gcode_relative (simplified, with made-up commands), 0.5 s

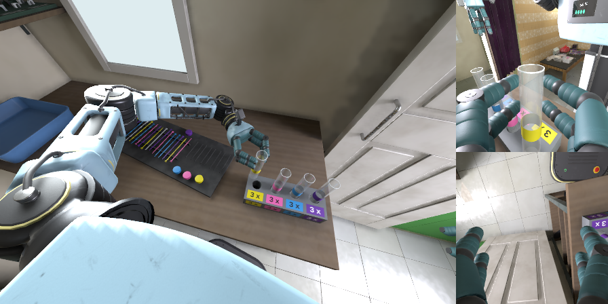R 327 -385 251, 0 0 -100, 0 100 0, 112, tips 19 -66 131, 19 66 131, -19 66 131, -19 -66 131. L 374 60 202, -57 -81 -14, -81 58 -8, 23, tips 19 18 130, 19 -21 131, -19 -20 131, -19 19 131. Base. Head 26 53. Camera 119 32 565, 53 26 -80, 44 -90 0

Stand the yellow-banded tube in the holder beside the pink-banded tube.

T1 G91 G1 X0.2 Y-0.4 Z-0.2
T2 G91 G1 X0.2 Y-6.9 Z-8.1 A-1.6 B3.8 C0.3 S8.1
